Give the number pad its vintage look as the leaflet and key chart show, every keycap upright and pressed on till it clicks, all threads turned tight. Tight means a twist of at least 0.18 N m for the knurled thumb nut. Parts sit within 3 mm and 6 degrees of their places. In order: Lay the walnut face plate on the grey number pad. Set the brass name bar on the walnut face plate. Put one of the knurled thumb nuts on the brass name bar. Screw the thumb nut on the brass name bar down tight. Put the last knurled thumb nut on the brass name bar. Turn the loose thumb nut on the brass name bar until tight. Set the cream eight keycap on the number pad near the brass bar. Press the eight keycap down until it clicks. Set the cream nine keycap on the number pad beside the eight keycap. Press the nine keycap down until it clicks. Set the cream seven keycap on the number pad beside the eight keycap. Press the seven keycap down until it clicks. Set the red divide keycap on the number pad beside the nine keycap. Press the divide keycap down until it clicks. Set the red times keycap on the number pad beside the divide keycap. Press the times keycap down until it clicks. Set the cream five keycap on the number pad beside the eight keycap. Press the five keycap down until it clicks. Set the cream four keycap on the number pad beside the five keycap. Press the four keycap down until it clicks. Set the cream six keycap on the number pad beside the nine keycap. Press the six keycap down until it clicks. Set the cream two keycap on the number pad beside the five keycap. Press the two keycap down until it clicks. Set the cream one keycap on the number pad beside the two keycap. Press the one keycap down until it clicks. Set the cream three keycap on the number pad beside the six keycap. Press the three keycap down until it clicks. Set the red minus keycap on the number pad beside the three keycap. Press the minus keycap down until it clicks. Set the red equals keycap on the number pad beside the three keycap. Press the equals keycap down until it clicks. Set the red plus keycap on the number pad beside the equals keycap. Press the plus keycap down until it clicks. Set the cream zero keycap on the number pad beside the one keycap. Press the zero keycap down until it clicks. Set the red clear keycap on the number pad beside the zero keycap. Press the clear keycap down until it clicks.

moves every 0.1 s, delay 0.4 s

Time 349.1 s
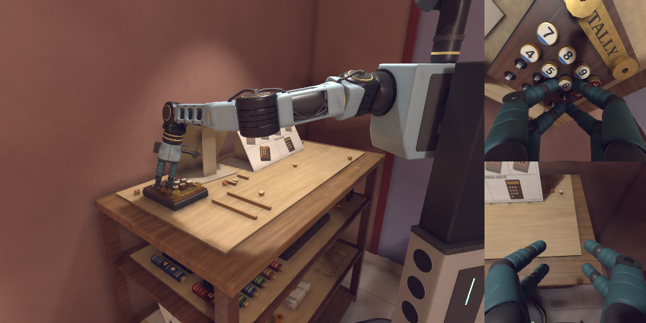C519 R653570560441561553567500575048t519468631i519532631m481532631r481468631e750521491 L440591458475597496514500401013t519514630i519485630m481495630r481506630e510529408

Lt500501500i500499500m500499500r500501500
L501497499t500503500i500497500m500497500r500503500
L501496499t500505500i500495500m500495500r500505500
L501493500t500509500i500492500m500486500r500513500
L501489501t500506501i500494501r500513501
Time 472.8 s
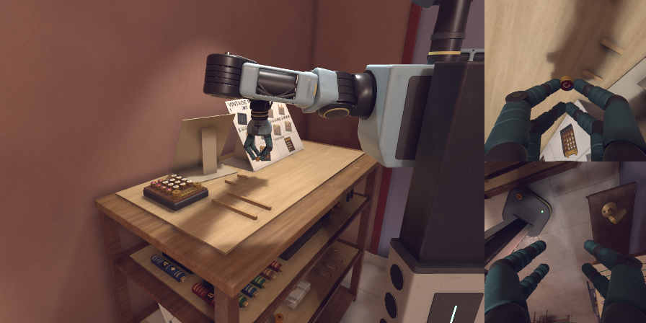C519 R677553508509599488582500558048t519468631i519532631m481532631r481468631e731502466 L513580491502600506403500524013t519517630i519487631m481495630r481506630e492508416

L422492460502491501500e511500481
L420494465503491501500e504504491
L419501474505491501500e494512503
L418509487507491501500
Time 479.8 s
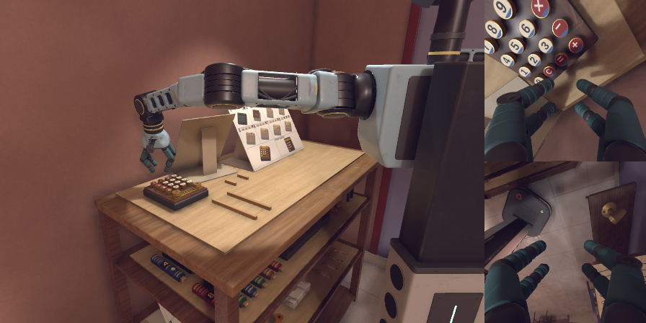C519 R677552508509599488582500558048t519468631i519532631m481532631r481468631e731502466 L432584476498597525400500494028t518522631i519478631m481478631r481522631e491515415

L532463454481500498500e516477475
L527469462480500501500
L520477472483500502500
L513486483
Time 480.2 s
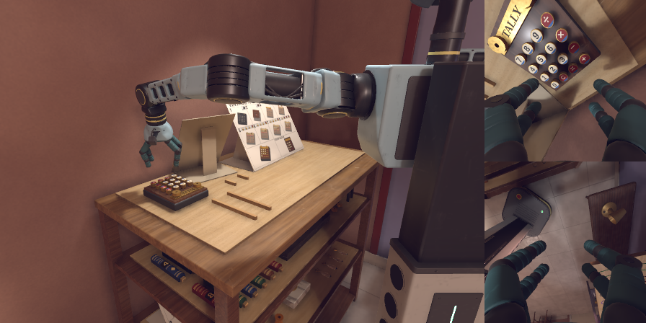C519 R677553508509599488582500558048t519468631i519532631m481532631r481468631e731502466 L437577469501597523400502495071t518545631i519458632m481457631r481543631e494511407

hold
hold
hold
hold
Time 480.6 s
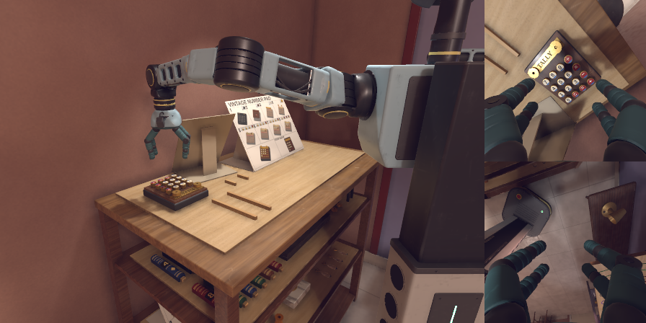C519 R677553508509599488582500558048t519468631i519532631m481532631r481468631e731502466 L447566455500600503400500494079t518548631i519452631m481452631r481548631e499504399

hold
hold
hold
L502499498
hold
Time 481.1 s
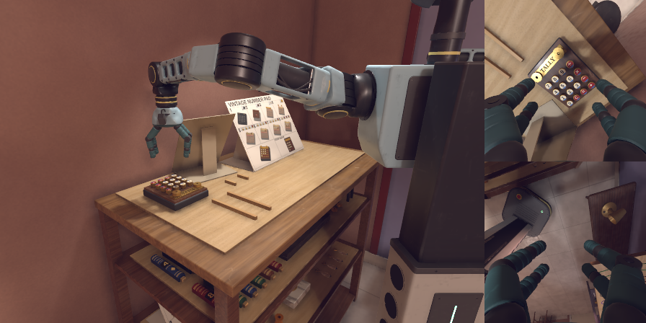C519 R677552508509599488582500558048t519468631i519532631m481532631r481468631e731502466 L448565454500600500400500494079t518548631i519452631m481452631r481548631e500502399

hold
L501499498
hold
hold
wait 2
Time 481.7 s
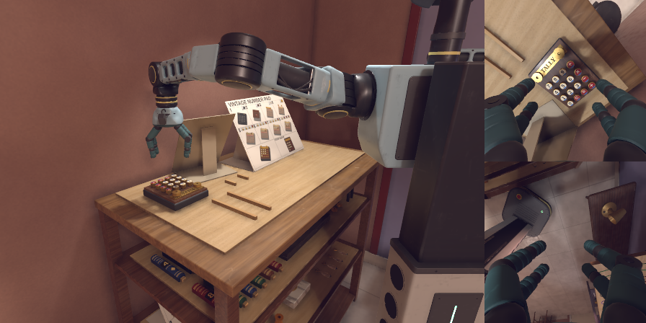C519 R677553508509599488582500558048t519468631i519532631m481532631r481468631e731502466 L448565454500600500400500494079t518548631i519452631m481452631r481548631e500502398

hold
hold
hold
hold
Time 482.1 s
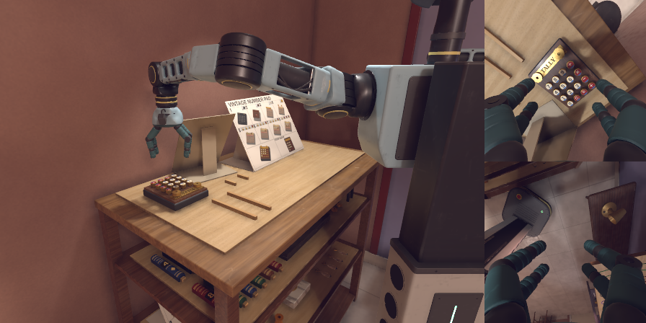C519 R677553508509599488582500558048t519468631i519532631m481532631r481468631e731502466 L448565454500600500400500494079t518548631i519452631m481452631r481548631e500502398

hold
hold
hold
hold
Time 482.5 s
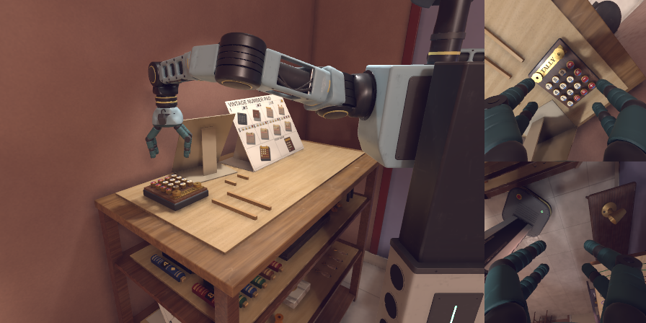C519 R677553508509599488582500558048t519468631i519532631m481532631r481468631e731502466 L448565454500600500400500494079t518548631i519452631m481452631r481548631e500502398

done
